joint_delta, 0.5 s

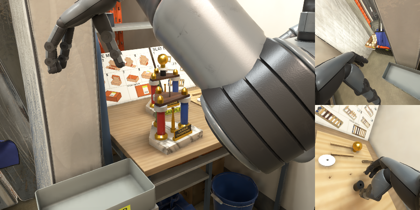R joints 96 94 -124 125 46 -68 120, 522 -415 80, 0 -3 -100, 56 -83 3, 44, tips 17 16 123, 26 77 124, 6 77 124, -13 40 66. L joints 100 147 -60 123 -83 100 -132, 291 441 408, 0 -1 -100, -64 -77 1, 96, tips 17 13 122, 29 -106 123, 6 -107 125, -18 -107 121. Torso joints 603. Base. Camera -162 645 509, 71 -59 -38, -65 -76 -3

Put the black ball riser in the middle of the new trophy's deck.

R491495499497489505512501t499499500i500501500r500500500
